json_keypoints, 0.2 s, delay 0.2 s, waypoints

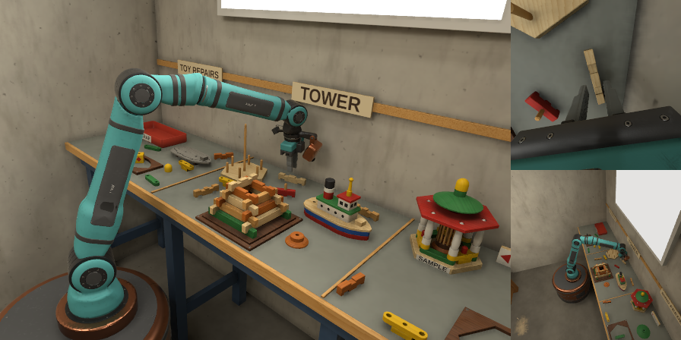R 819 72 68, 11 8 -99, 80 59 14, 26. Base. Camera 155 -1129 636, 36 85 -40, 93 -38 4
{"arm": {"points": [806.1, 62.2, 186.7, 800.7, 58.6, 64.7, 837.4, 85.9, 71.0]}, "base": [0.0, 0.0, 0.000]}

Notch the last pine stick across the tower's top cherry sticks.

{"arm": {"points": [810.8, 63.4, 151.0, 805.3, 59.8, 29.0, 842.0, 87.0, 35.3]}, "base": [-0.3, -0.1, 0.000]}
